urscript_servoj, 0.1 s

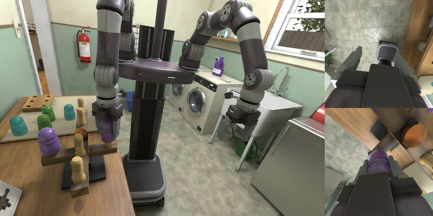R joints 4 35 31 98 2 17 16, 422 -212 976, 0 1 -100, -37 -93 -1, 56. L joints 8 36 30 73 0 41 -8, 515 252 1038, 0 0 -100, 0 -100 0, 94. Torso joints 861. Base. Camera 915 -133 1351, -87 21 -45, 16 98 15
servoj([0.0711, 0.6051, 0.5384, 1.7024, 0.0382, 0.2982, 0.2712]) # right
rq_move(102) # right
servoj([0.1372, 0.6339, 0.5215, 1.2718, 0.0002, 0.7142, -0.1374]) # left
rq_move(0) # left
set_torso([0.861])
set_base([0.000, 0.000, 0.0000])

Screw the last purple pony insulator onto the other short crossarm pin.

servoj([0.0665, 0.6066, 0.5362, 1.7100, 0.0284, 0.2891, 0.7701]) # right
rq_move(130) # right
set_base([0.000, 0.000, -0.0002])
